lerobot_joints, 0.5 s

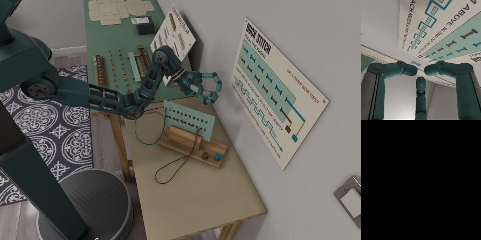R joints 39 52 105 -36 -111 20, 426 -500 314, 7 -100 2, -4 2 100, 16, tips 0 -16 136, 14 8 137, -15 8 136. Torso joints 502. Base. Camera -194 -753 889, 56 37 -74, 59 -81 4
{"j1.pos": 39.2, "j2.pos": 51.6, "j3.pos": 105.4, "j4.pos": -36.5, "j5.pos": -111.2, "j6.pos": 20.0, "grip.pos": 11, "thumb_x.pos": 0.0, "thumb_y.pos": -16.2, "thumb_z.pos": 136.5, "index_x.pos": 14.0, "index_y.pos": 8.1, "index_z.pos": 136.7, "middle_x.pos": -14.5, "middle_y.pos": 8.4, "middle_z.pos": 136.4, "t1.pos": 502.2, "forward.pos": 0.0, "left.pos": 0.0, "turn_left.pos": 0.0}

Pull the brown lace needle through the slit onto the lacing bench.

{"j1.pos": 27.5, "j2.pos": 51.0, "j3.pos": 87.0, "j4.pos": -47.9, "j5.pos": -107.4, "j6.pos": 70.6, "grip.pos": 11, "thumb_x.pos": 0.0, "thumb_y.pos": -16.2, "thumb_z.pos": 136.4, "index_x.pos": 13.7, "index_y.pos": 8.5, "index_z.pos": 136.7, "middle_x.pos": -14.4, "middle_y.pos": 8.1, "middle_z.pos": 136.7, "t1.pos": 502.2, "forward.pos": 0.0, "left.pos": 0.0, "turn_left.pos": 0.0}
